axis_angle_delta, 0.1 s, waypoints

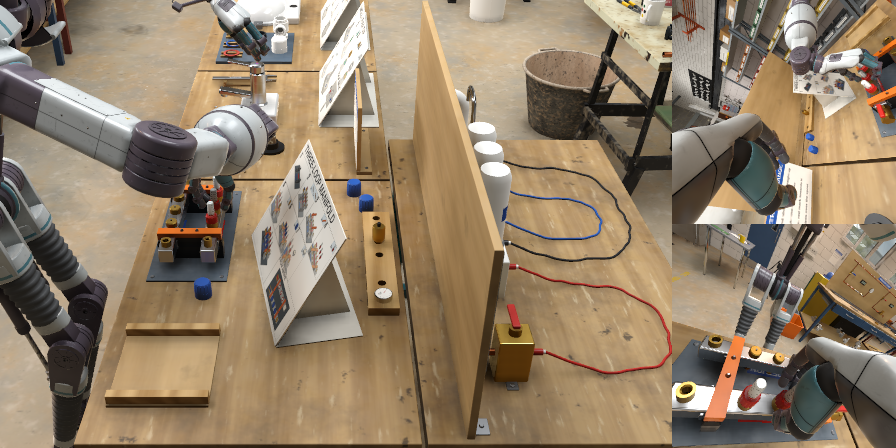R 462 -15 99, -1 0 -100, -92 39 0, 36, tips 21 30 153, 30 86 155, 5 87 155. L 546 367 340, 45 13 -89, -54 83 -15, 36, tips 21 -30 153, 30 -86 154, 6 -86 154. Base. Camera 731 -1712 1185, 2 83 -56, 100 -2 1

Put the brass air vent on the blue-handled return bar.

right position: 0.0 0.0 0.9; rotation: 0.12 -0.01 0.99 0.3; gripper: 3.6; thumb: 0.0 0.0 0.0; index: 0.0 0.0 0.0; middle: 0.0 -0.1 0.0
left position: 0.7 -0.6 -0.2; gripper: 4.1; thumb: 0.0 0.4 0.0; index: 0.0 -0.4 0.0; middle: 0.0 -0.4 0.0
base: 0.1 0.0 0.0
